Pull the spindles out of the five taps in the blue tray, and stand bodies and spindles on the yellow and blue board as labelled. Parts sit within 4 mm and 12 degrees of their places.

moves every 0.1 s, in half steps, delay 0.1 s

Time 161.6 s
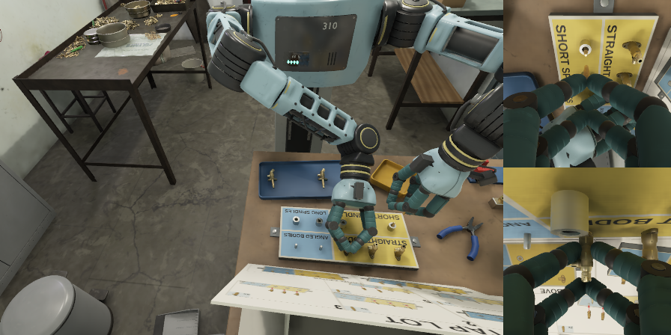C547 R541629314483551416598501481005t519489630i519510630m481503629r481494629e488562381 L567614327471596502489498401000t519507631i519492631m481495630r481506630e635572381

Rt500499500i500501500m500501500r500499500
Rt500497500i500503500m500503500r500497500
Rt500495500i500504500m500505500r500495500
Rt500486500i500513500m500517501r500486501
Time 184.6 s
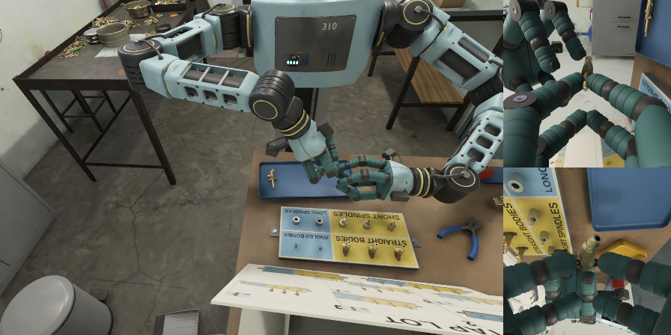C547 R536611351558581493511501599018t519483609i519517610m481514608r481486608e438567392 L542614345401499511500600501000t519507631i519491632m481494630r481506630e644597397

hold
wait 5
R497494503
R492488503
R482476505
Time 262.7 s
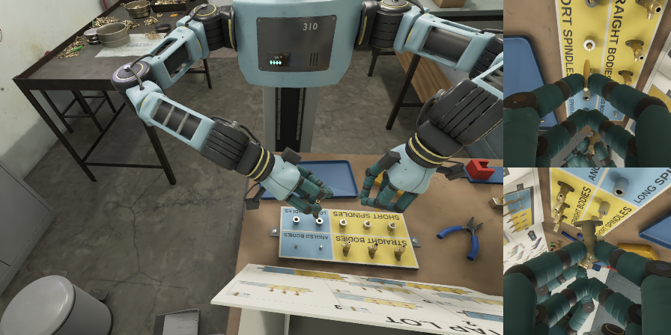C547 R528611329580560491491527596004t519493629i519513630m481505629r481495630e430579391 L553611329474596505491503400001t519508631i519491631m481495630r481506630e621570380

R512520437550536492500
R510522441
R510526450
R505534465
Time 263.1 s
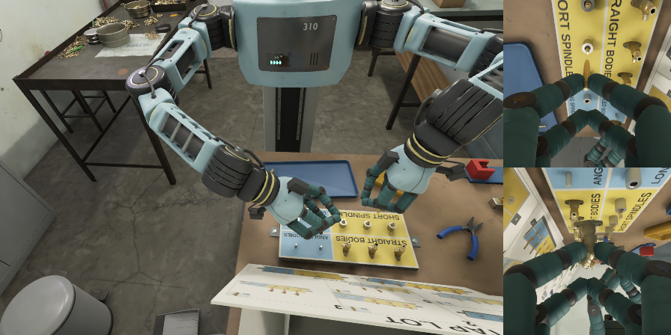C547 R530614319581558492511498599004t519493629i519513630m481505629r481495630e439580387 L554611329475597505489502401001t519508631i519491631m481495630r481506631e621570380

R504540482
R501540494
R498534499t499518490i500469481m500472481r500528480
R499522502t499512494i500477488m500480488r500520488
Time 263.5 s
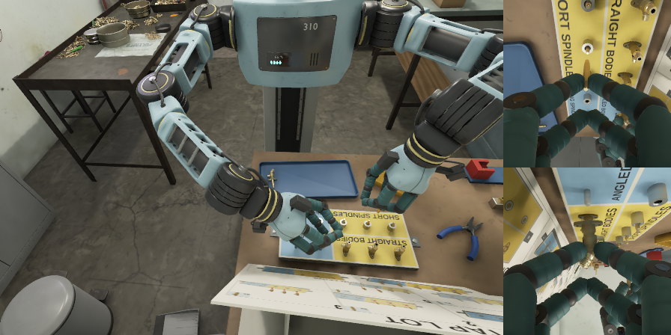C547 R530620316581558492512498599004t519493629i519513630m481505629r481495630e444583385 L554611329475597505489502401001t519508631i519491631m481495630r481506630e621570380

Rt500508497i500484493m500487493r500514493 L499498502
hold
hold
hold
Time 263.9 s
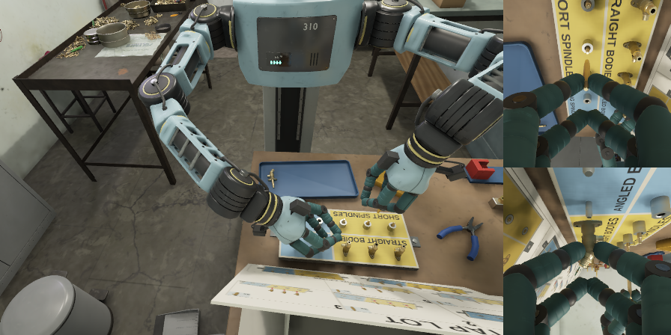C547 R530622315581559491512499599005t519491630i519513630m481505630r481495630e445584385 L554611329475597505489502401001t519508631i519491631m481495630r481506631e621570380

hold
hold
Li500517492
R497498503
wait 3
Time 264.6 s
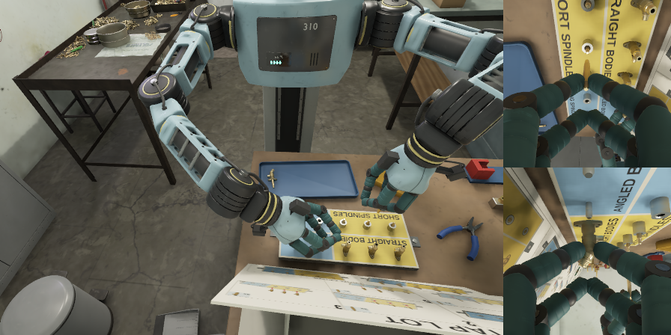C547 R530622315581559491512499599005t519491630i519513630m481505630r481495630e444584385 L554611329475597505489502401000t519508631i519491631m481495630r481506630e620570380

hold
R498500504503500499500
hold
R498504504
R498506504503498499500
R498506504
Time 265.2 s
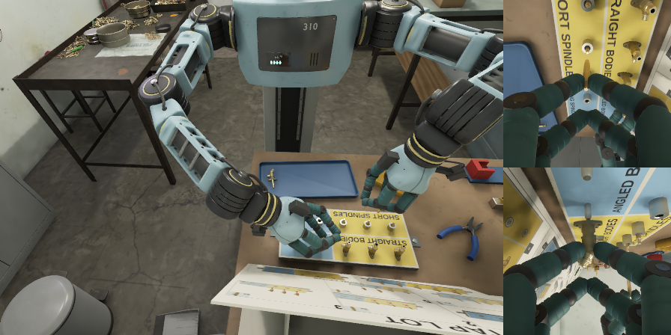C547 R530622316581558492512497599005t519491630i519513630m481505630r481495630e445584385 L554611329475597505489502401000t519508631i519491631m481495630r481506631e620570380

R498508504
R499508502
R499510502
R499510502
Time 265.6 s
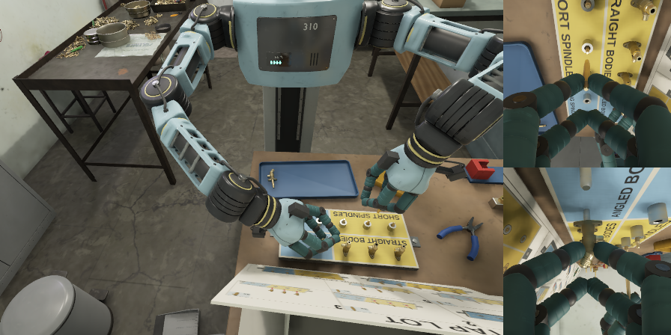C547 R530624316581558493511496599005t519491630i519513630m481505630r481495630e445585385 L554611329475597505489502401000t519508631i519491631m481495630r481506630e620570380

R498512504
R498510504
hold
hold
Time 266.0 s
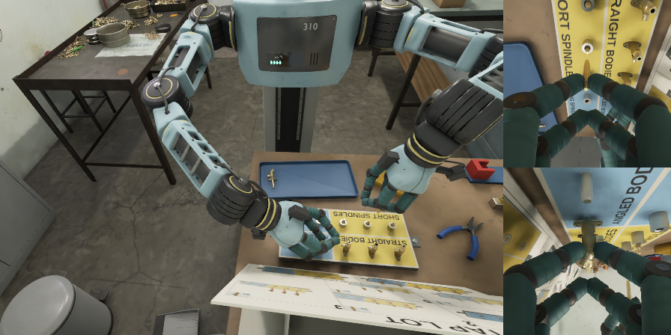C547 R530626316581558493511496599005t519491630i519513630m481505630r481495630e446586385 L554611329475597505489502401000t519508631i519491631m481495630r481506630e620570380

hold
Ri501485493
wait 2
Rt500505498i501492497m500493497r500507497
Rt500499500i500499500m500501500r500501500
Rt500498500i500502500m500502500r500498500
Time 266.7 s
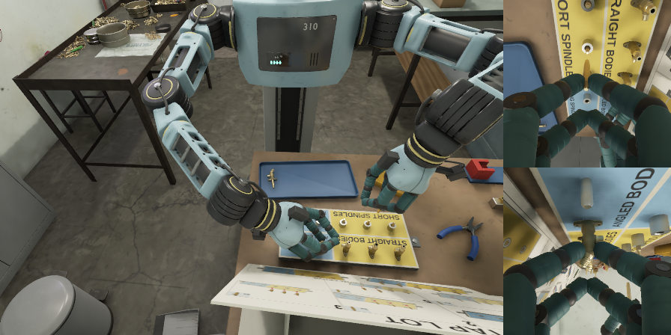C547 R530626316581558493511496599006t519491630i519513630m481506630r481495630e446586385 L554611329475597505489502401000t519508631i519491631m481495630r481506631e620570380

Rt500496500i500504500m500504500r500496500
Rt500492500i500509500m500509500r500489500
Rt500491500i500509500m500510500r500489500
Rt500494501i500504501m500509501
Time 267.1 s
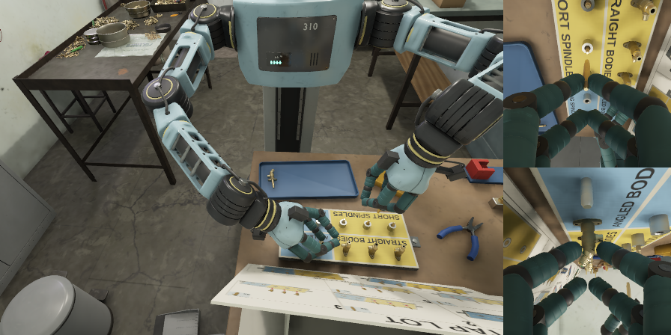C547 R530626316581558493511496599014t519487630i519517630m481510630r481490630e446586385 L554611329475597505489502401000t519508631i519491631m481495630r481506631e620570380

Ri500499501r500495501
hold
Ri500498500
Rm500501500r500499500
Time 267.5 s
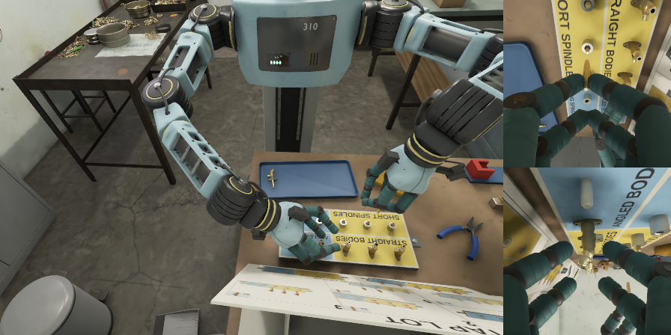C547 R530626316581558493511496599023t519481631i519520631m481518631r481481631e446586385 L554611329475597505489502401000t519508631i519491631m481495630r481506631e620570380

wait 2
R498496504
R494490504
R488482503
R482472505t500503499i500496499m500497499r500504499
R480462504t500508497i500488496m500489496r500511496
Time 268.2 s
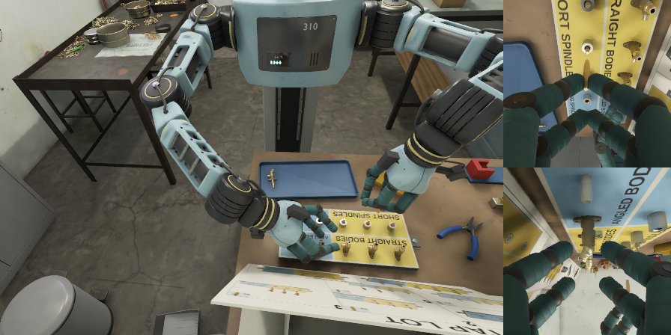C547 R529625316581558493511496599023t519481631i519519631m481519631r481481631e445586385 L554611329475597505489502401000t519508631i519491631m481495630r481506631e620570380

R480454504t500503499i500495499m500496499r500505499
R482448505t500507498i500489496m500489497r500511496
R482446505t500499501i500500501m500501501r500499501
R485446504t500504499i500493498m500494498r500506498
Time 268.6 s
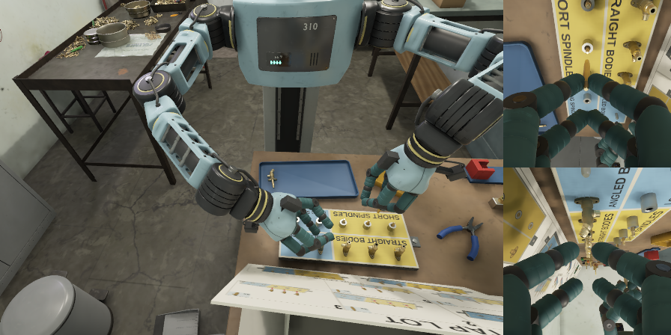C547 R526618316581558493511496599007t519487629i519510629m481511629r481490628e442583386 L554611329475597505489502401000t519508631i519491631m481495630r481506631e620570380

R484446506t500496502i500507503m500506503r500494503
R485450508500500500500
R484458515493492501500e486476502
R484472526483478503500r500496501
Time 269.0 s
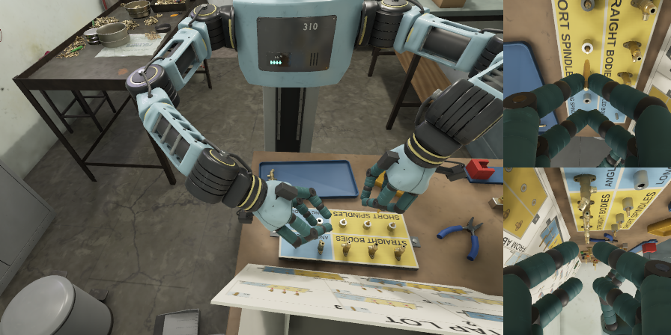C547 R524610317581558493511497599013t519485631i519514631m481514631r481487630e439579386 L554611329475597505489502401000t519508631i519491631m481495630r481506631e620570380

R483486536464454507500
R483496545441430512500
R482504549421410514500
R483506552407400514500
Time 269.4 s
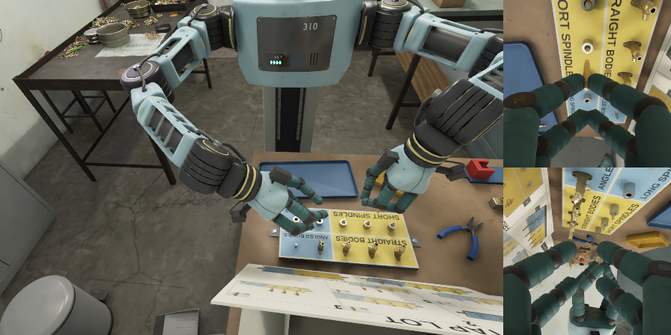C547 R521608322579561500486518597016t519484631i519516631m481516631r481484631e437577387 L554611329475597505489502401000t519508631i519491631m481495630r481506630e620570380

R485508552400396515500
R484508554398396515500
R484506554397396512500
R483508556399396513500
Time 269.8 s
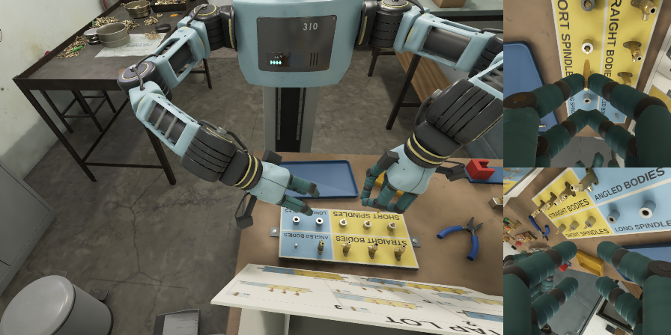C547 R518609330571570507439557555016t519484631i519516631m481516631r481484631e435578388 L554611329475597505489502401000t519508631i519491631m481495630r481506631e620570380

R483508556401394514500
R484508554403392514500
R484506554404392517500
R486508555405390520500
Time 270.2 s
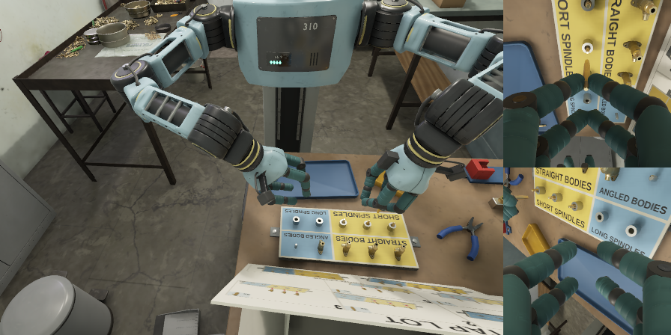C547 R516611338562578505424562480016t519484631i519516631m481516631r481484631e430578391 L553611329475597505489502401000t519508631i519491631m481495630r481506631e620570380

R485508557408388523500e472490518
R485508557410388527500e472484518
R485506557413386530500 L497498503
R483506556416386534500 L489500504
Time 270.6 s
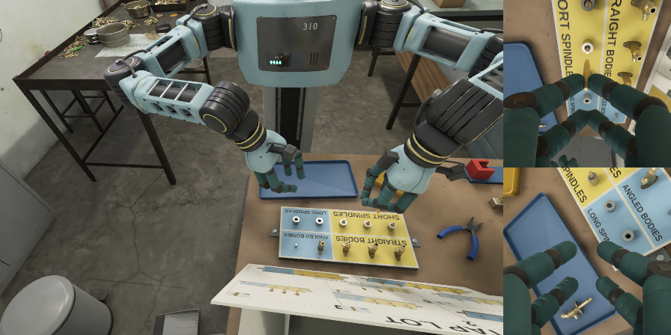C547 R513613346551586497451526417016t519484631i519516631m481516631r481484631e425577394 L553611329475597505489502401000t519508631i519491631m481495630r481506630e620570380

R483506556420384540500 L471502506
R485508557423382543500 L446506508
R486508555426382550500 L420510511
R486508555430382556500 L397512514e437498469
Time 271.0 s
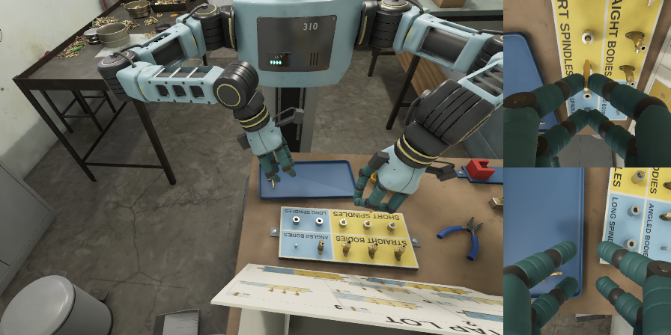C547 R510614355538591485510479403016t519484631i519516631m481516631r481484631e422575396 L549612329475597505489502401000t519508631i519491631m481495630r481506631e618570379

R486510555434382562500 L389518517e430500465
R486508558438382568500 L391528516497500501500e430502470
R486508558439382575500 L412538514
R488508559440386582500 L439542509
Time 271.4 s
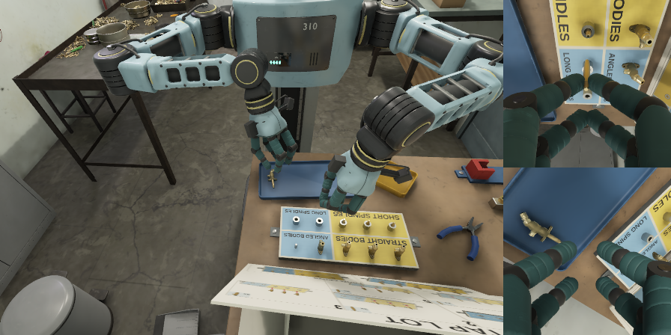C547 R508616363522593469573464442016t519484631i519516631m481516631r481484631e421571397 L532615331476597505489502401000t519508631i519491631m481495630r481506630e608570374

R489508552446400579500 L464538506
R491506542455420568500 L483530503
R495504531468446549500 L494520504
R496502518482470529500
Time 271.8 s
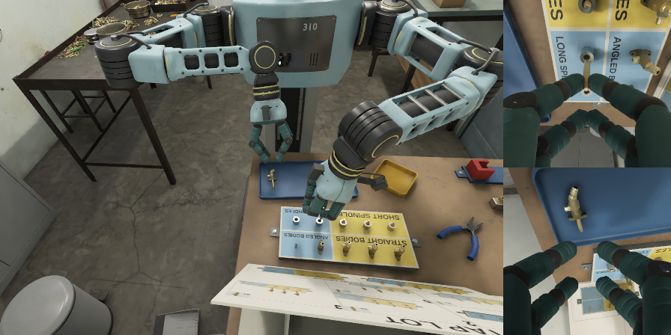C547 R505617370506586450599491497016t519484631i519516631m481516631r481484631e425565394 L526621332475597504489502401000t519508631i519491631m481495630r481506631e603572372

hold
L499500502
hold
hold
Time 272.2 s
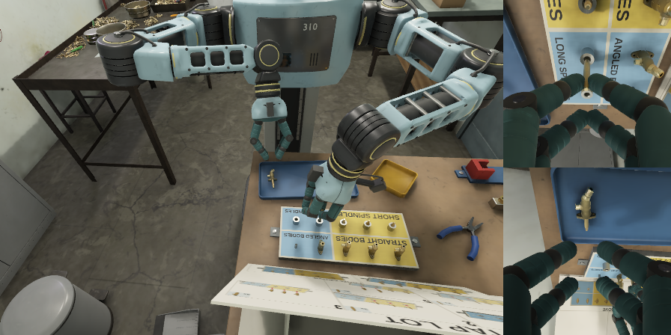C547 R505617371504584446600500506016t519484631i519516631m481516631r481484631e428563392 L526622332475597504489501401000t519508631i519491631m481495630r481506630e603573372

hold
hold
R502500501
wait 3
L501502503
L501504503
L501506503
L501506503
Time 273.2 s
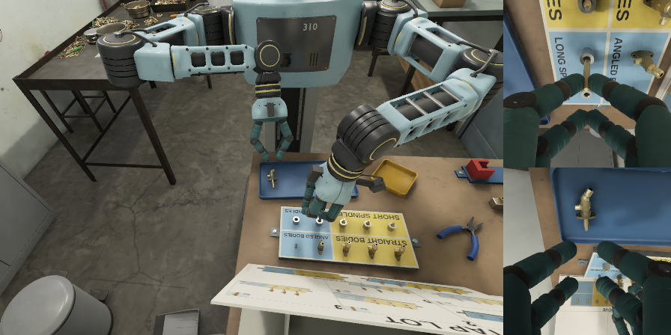C547 R505617371503584446600500506016t519484631i519516631m481516631r481484631e428563392 L526622332475597504489501401000t519508631i519491631m481495630r481506631e603573372

hold
hold
hold
L499500502
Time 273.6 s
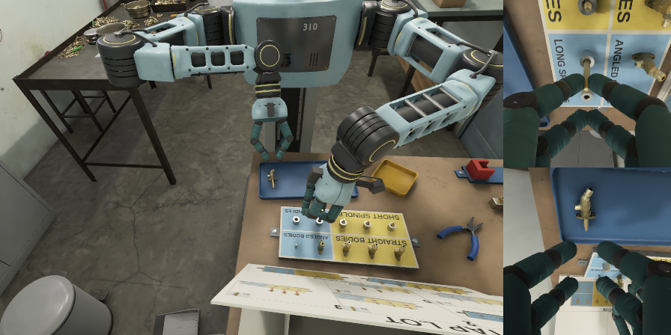C547 R505617371503584446600500506016t519484631i519516631m481516631r481484631e428563392 L526623332475597504489501401000t519508631i519491631m481495630r481506631e603573372

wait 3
L501504503
L501508503
L501514503
L501514503
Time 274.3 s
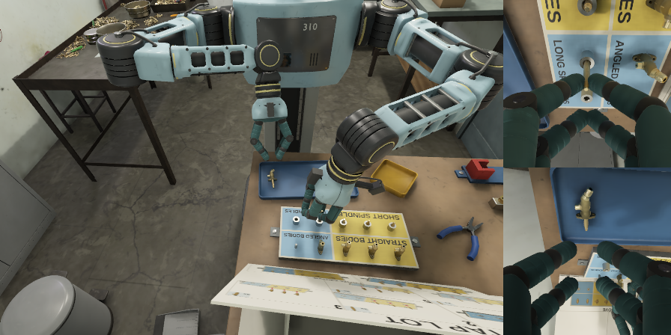C547 R505617371503584446600500506016t519484631i519516631m481516631r481484631e428563392 L526624332475597504489501401000t519508631i519491631m481495630r481506630e603574372

L499512502
Lt500493497i500514493m500510495r500491495
L499502502t500498499i500505498m500503498r500497498
Lt500501500i500499500m500499500r500501500
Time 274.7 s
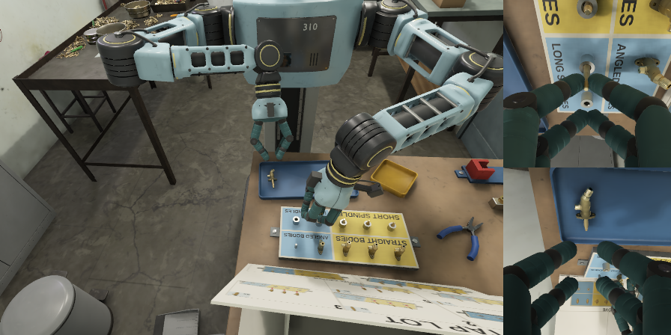C547 R505617371503584446600500506016t519484631i519516631m481516631r481484631e428563392 L526626332475597504489501401001t519508631i519491631m481495630r481506630e603575372

Lt500503500i500496500m500497500r500503500
Lt500505500i500495500m500495500r500505500
Lt500507499i500493499m500492500r500507500
Lt500505500i500496500
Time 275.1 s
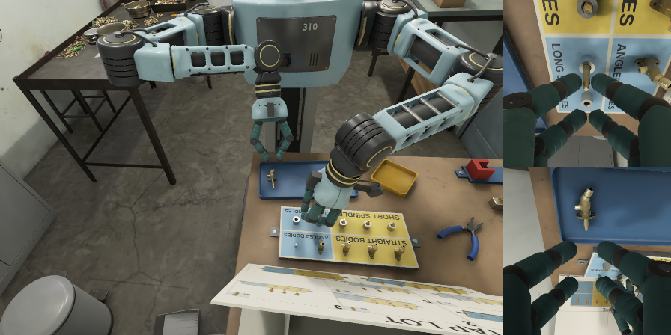C547 R505617371503584446600500506016t519484631i519516631m481516631r481484631e428563392 L526626332475597504489501401009t519512631i519487631m481491631r481510630e603575372

Li500498500
Lm500497500
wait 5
Rt500498501i500502501m500503501r500498501
Rt500486504i500514504m500515504r500486504
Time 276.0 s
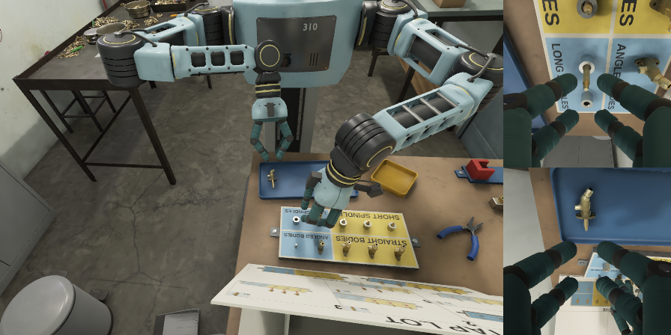C547 R505617371503584446600500506016t519484631i519516631m481516631r481484631e428563392 L526626332475597504489501401016t519516631i519484631m481485631r481515631e603575372

Rt500471504i500532504m500532504r500468504
Rt500459500i500544500m500542500r500457500
Rt500463496i500539496m500538496r500461496
Ri500525495m500525495r500475495
